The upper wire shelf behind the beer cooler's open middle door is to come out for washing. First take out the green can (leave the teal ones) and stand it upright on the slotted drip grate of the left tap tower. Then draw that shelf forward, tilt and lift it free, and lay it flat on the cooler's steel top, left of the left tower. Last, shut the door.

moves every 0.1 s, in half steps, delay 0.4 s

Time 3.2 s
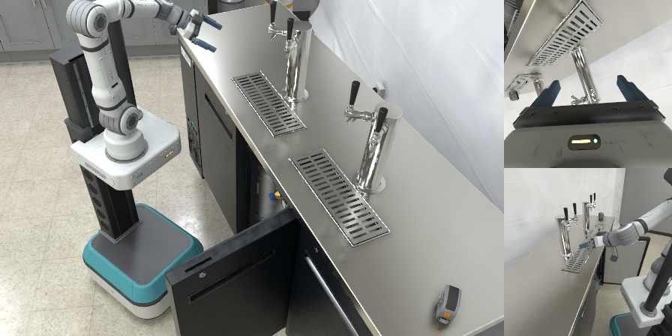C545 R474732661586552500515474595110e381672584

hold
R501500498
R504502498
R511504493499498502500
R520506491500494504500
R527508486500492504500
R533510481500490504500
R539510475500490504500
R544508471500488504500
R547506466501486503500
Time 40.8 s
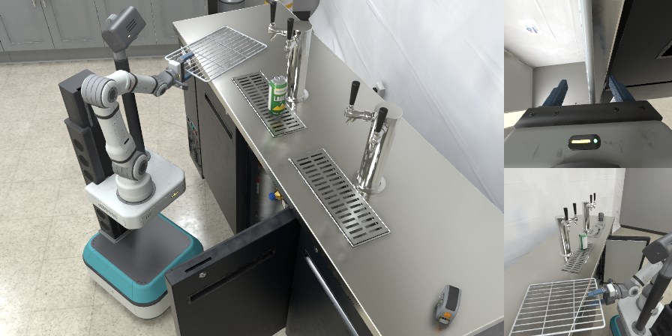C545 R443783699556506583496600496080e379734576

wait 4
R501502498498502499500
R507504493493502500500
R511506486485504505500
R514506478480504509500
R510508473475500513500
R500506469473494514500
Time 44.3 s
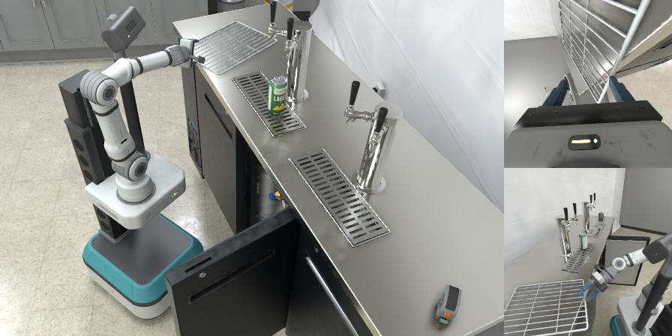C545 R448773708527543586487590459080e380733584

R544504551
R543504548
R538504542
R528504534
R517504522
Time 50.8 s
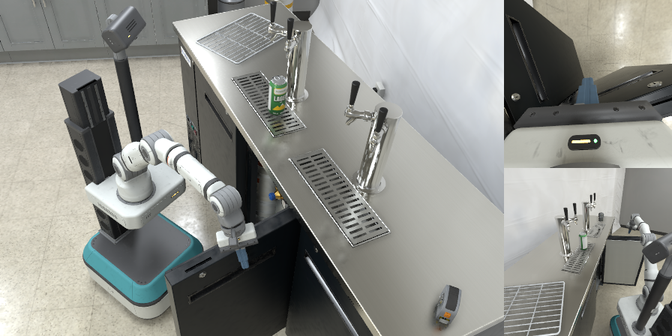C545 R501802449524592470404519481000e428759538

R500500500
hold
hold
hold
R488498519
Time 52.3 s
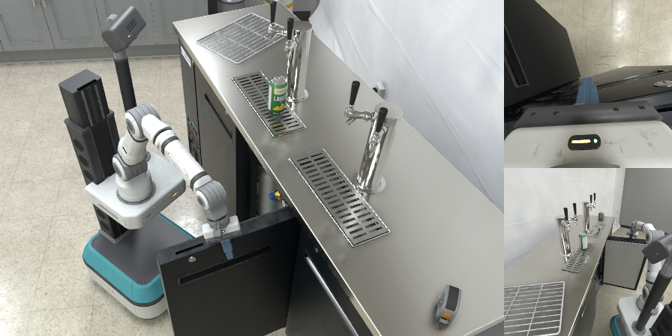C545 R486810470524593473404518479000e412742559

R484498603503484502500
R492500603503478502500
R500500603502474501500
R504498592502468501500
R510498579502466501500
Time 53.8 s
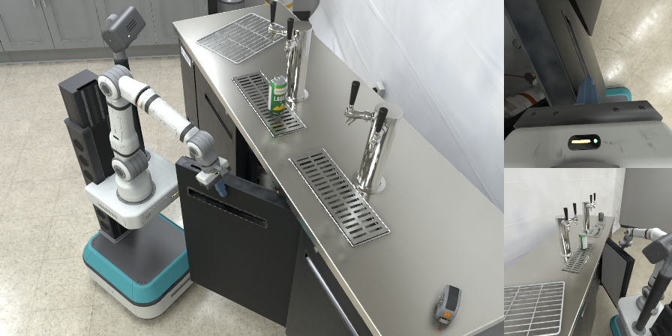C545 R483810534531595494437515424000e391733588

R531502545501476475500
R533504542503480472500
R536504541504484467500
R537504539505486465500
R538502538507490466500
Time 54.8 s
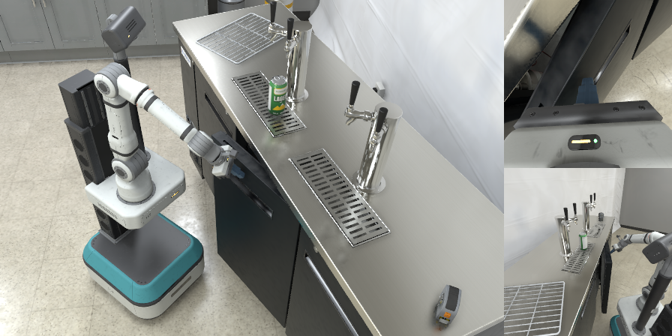C545 R500812557565575514481533408000e387732590

R529500518503498492500
R529500518
R530500516
R524500515499498497500
R514500508
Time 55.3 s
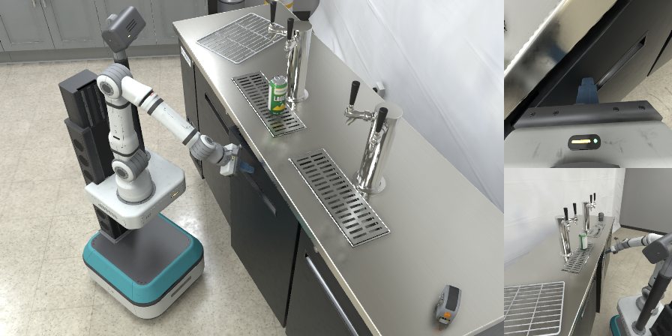C545 R509812564576563518489539409000e391733589

hold
hold
R499496502
R483490494501498498540
R458480484501500498540
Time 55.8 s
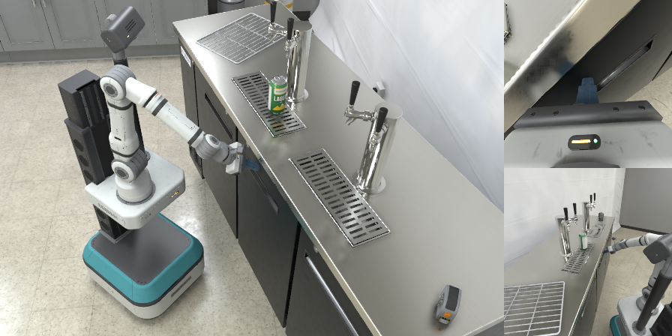C545 R513812566577562518490539408000e393733588

R440470475500500500540
R437456473500500500540
R439446474500500500540
R446444476500500500540
R456452480500500500540
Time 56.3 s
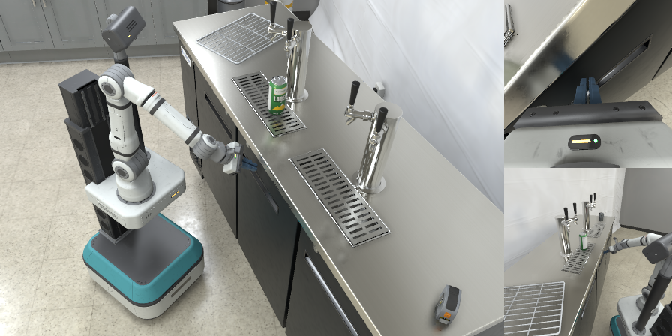C545 R508810564577561518490539409013e387732591

R469464486502500501540
R477476491500500500540
R489488495500500500540
R497496498500500500539
hold
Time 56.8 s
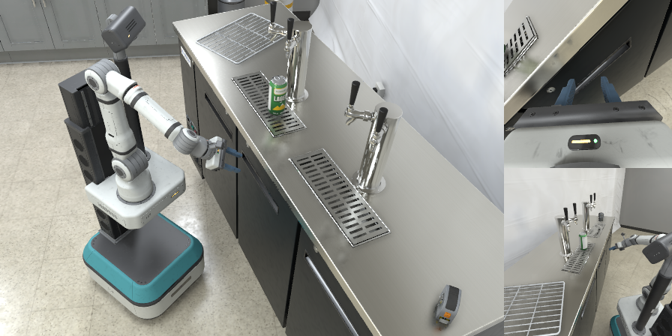C545 R494797558577561518490539409058e376733598

hold
hold
hold
hold
hold
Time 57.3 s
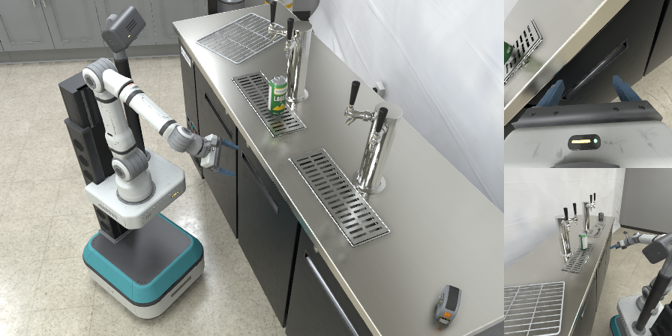C545 R492795557577561519490540409103e375733599

hold
hold
hold
hold
hold
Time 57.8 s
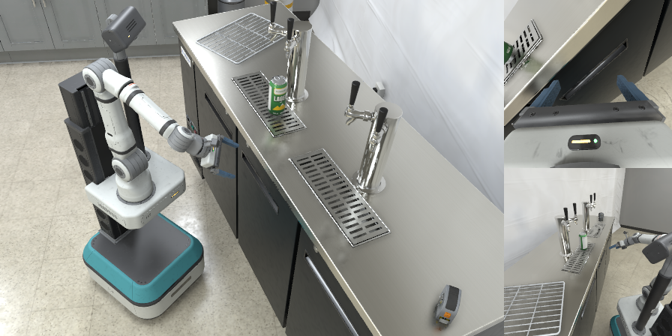C545 R492795557577561519490540409110e375733599

hold
hold
hold
hold
hold
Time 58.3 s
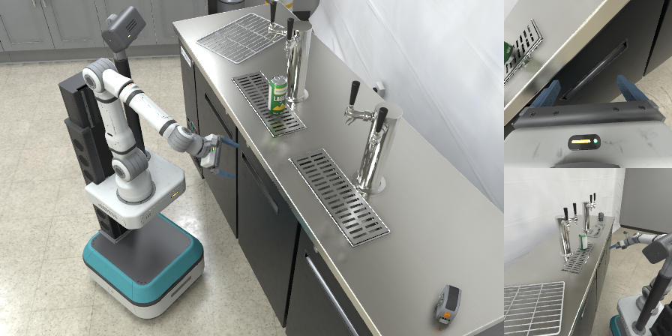C545 R492795557577561519490540409110e375733599

done
